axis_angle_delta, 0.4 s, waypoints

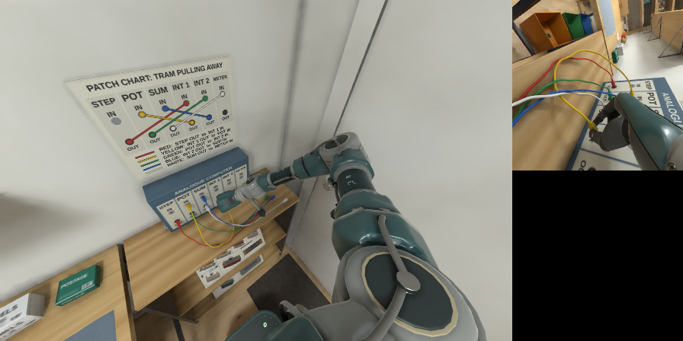R 548 -145 66, 59 3 -80, -5 100 0, 1, tips 15 35 124, 16 57 126, 6 46 63, -10 43 56, -22 41 51. Base. Camera 106 -30 736, 59 -38 -71, -54 -84 0

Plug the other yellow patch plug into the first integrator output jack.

position: 0.2 0.0 0.1; rotation: -0.50 0.81 -0.30 0.3; gripper: 0.0; thumb: 0.1 1.0 -0.3; index: 0.2 -1.0 -0.3; middle: 0.0 0.0 0.0; ring: 0.0 0.0 0.0; little: 0.1 0.0 0.1
base: 0.0 0.0 0.0
